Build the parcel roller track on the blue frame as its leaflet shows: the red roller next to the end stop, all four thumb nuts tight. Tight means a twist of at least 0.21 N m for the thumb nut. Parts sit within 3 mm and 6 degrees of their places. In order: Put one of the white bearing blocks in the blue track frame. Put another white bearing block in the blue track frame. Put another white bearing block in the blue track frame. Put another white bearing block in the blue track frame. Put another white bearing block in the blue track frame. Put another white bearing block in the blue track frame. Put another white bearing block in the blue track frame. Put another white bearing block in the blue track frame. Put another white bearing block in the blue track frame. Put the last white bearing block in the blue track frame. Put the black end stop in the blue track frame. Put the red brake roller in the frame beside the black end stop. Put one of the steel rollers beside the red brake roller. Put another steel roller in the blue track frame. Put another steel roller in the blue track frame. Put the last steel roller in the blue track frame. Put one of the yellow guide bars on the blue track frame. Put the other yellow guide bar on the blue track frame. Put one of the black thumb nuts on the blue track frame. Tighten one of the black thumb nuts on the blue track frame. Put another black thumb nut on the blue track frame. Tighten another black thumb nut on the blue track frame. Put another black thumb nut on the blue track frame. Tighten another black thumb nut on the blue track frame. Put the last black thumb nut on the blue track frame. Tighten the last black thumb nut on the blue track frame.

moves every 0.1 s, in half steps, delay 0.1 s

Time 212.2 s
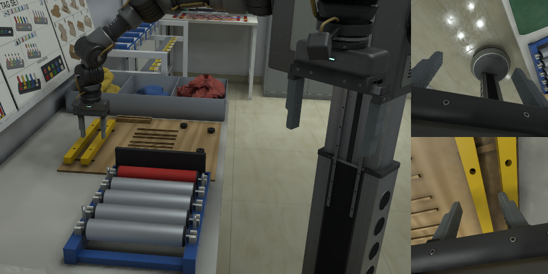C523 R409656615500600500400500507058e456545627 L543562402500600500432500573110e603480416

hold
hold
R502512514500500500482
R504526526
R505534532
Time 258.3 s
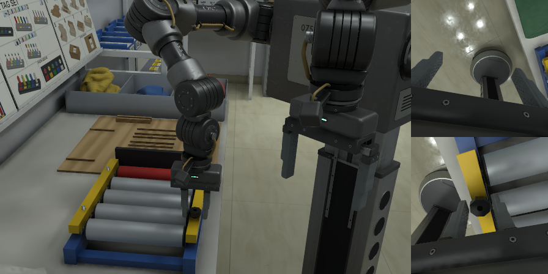C523 R497650488500600500400500503037e469540525 L543582402500600500432500573110e603500416

R500498500500386500500
R500500502500386498500
R500500500500386498500e495502505
R500500500500386500500
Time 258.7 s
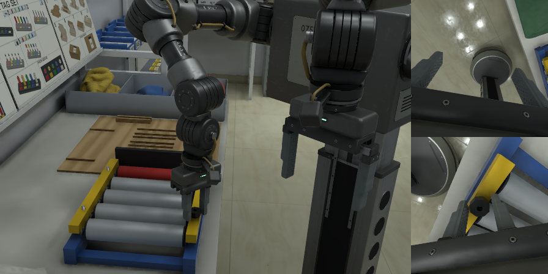C523 R497649488500600500428500431037e469539525 L543582402500600500432500573110e603500416

R500500500500386500500e496508503
R500500500500386500500e500502500
R500500502500384500500
R500498500500392500500
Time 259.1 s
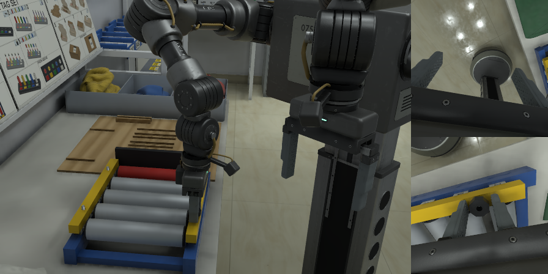C523 R497650488500600500497500400037e469540525 L543582402500600500432500573110e603500416

R500498500500428500500
hold
R500500500500494500500
hold
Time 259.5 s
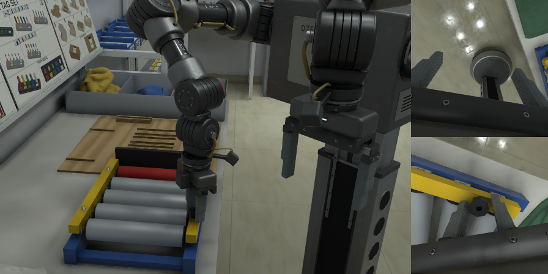C523 R498649488500600500547500412037e470538524 L543582402500600500432500573110e603500416

hold
R500500502500502500463
hold
hold
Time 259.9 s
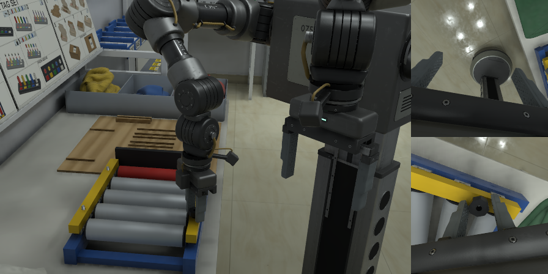C523 R497649488500600500547500412034e470538524 L543582402500600500432500573110e603500416

hold
R500500500500522500500
R500500500500564500500
R500500500500600500500
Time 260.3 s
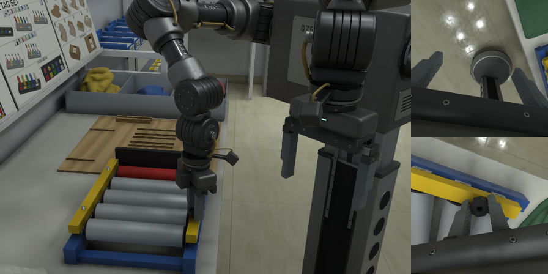C523 R497650488500600500543500410027e470538525 L543582402500600500432500573110e603500416

R500500500500614500500
R500500500500614500500
R500500500500614500500
R500500500500614500500
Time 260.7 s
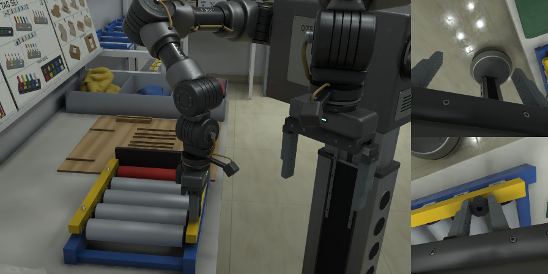C523 R497650488500600500464500407027e467544527 L543582402500600500432500573110e603500416

R500500500500616500500e493520507
R500500500500616500500
R500500500500616500500
R500500502500616500500
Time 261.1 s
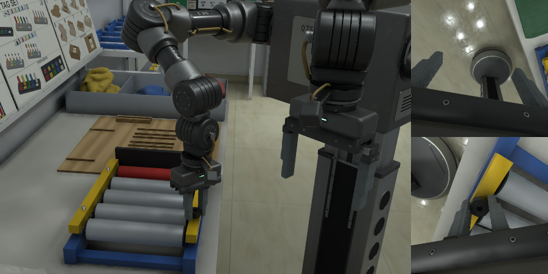C523 R497650488500600500413500451027e465547528 L543582402500600500432500573110e603500416

R500500502500616500500
R500500502500616500500e495516507
R502500502500614500500
R502500502500614500500
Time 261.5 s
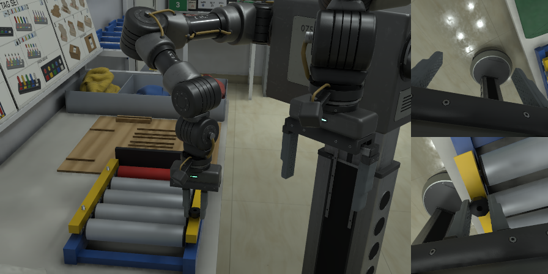C523 R497650488500600500404500527027e464551530 L543582402500600500432500573110e603500416

R502498502500616500500
R502498502500614500500e498516502
R502498500500614500500e501500496
R502498500500616500500e502494498
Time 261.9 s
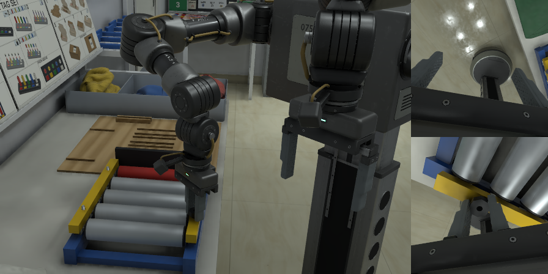C523 R497650488500600500451500587027e463555531 L543582402500600500432500573110e603500415

R502498500500616500500
R502498500500616500500e500500500
R502498500500614500500e500498500
R502498500500614500500
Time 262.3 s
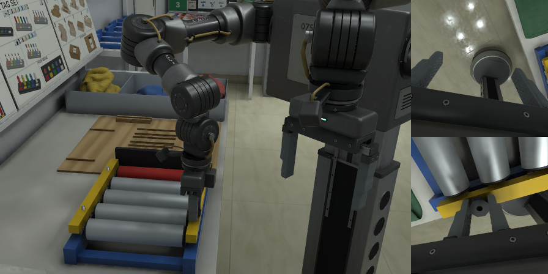C523 R497650488500600500527500596027e463555531 L543582402500600500432500573110e603500415

R502498500500616500500e502492498
R502498500500616500500e502488498
R502498500500616500500
R502498500500616500500e500498500
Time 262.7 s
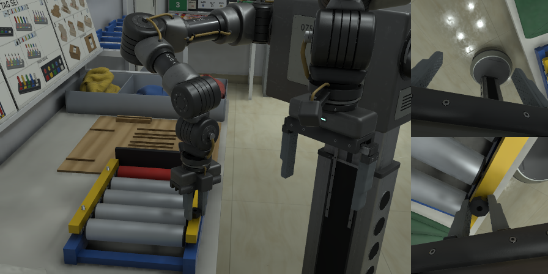C523 R497650489500600500587500549027e463554531 L543582402500600500432500573110e603500416

R502498498500614500500e502496498
R502498498500590500500
R502498498500550500500
hold
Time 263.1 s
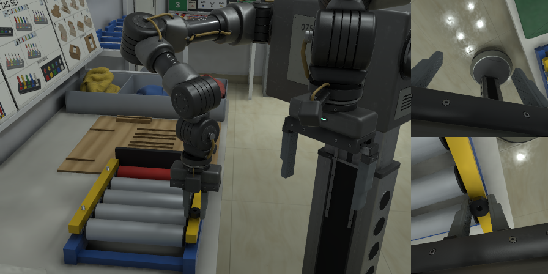C523 R497650489500600500597500478027e463555531 L543582402500600500432500573110e603500415

hold
hold
R500498498500500500510
hold
hold
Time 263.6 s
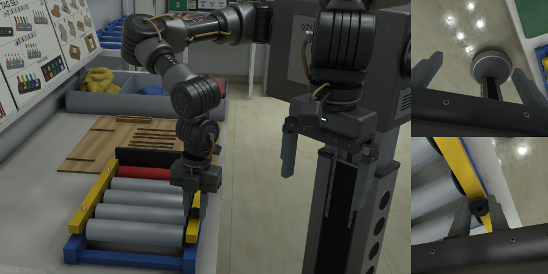C523 R497650488500600500595500470029e463555531 L543582402500600500432500573110e603500416

hold
hold
R500500502
R500500502500476500500
R500500502500434500500
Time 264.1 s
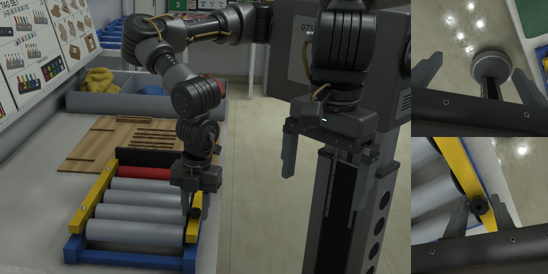C523 R497650488500600500595500470037e463555531 L543582402500600500432500573110e603500416

R500500500500400500500e505478491
R500500500500388500500
R500498500500386500500
R502498500500384500500e503476493
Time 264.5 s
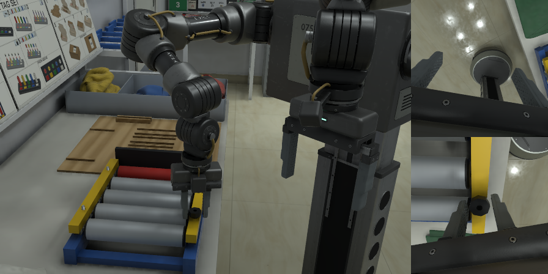C523 R497650488500600500597500526037e464552530 L543582402500600500432500573110e603500415

R502500500500384500500
R500500502500386500500
R500498500500384500500e509474491
R500500500500386500500
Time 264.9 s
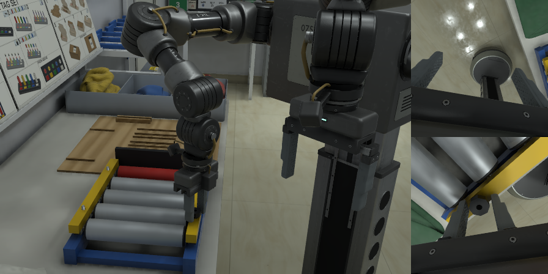C523 R498650488500600500549500587037e465548529 L543582402500600500432500573110e603500416

R500500500500386500500
R500500502500386500500
R500498500500384500500e511474490
R500500500500386500500
